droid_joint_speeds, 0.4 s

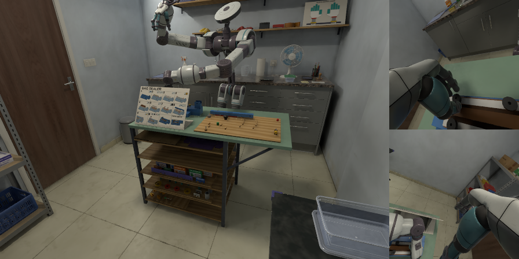R joints 113 47 -57 104 -104 106 -131, 650 -220 1495, 0 0 -100, 100 0 0, 119, tips 21 -14 152, 30 130 154, 6 130 155. L joints 82 7 -84 66 105 -74 -76, 648 -194 918, 1 3 -100, 61 79 2, 23, tips 22 -37 152, 35 -81 155, 9 -80 154. Torso joints 545. Base. Camera 1834 1043 1395, -70 -58 -41, -63 78 -4

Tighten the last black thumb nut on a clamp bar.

[0.01, 0.00, 0.00, -0.01, 0.00, 0.00, 0.00, 0.00, 0.000, 0.000, 0.000, 0.000, 0.000, 0.000, 0.000, 0.000, 0.000, 0.06, 0.33, -0.21, 0.66, -0.71, 0.90, 1.88, 0.80, -0.003, 0.002, 0.003, -0.003, 0.001, 0.000, 0.000, 0.000, 0.000, -0.001, 0.000, 0.000, 0.000]
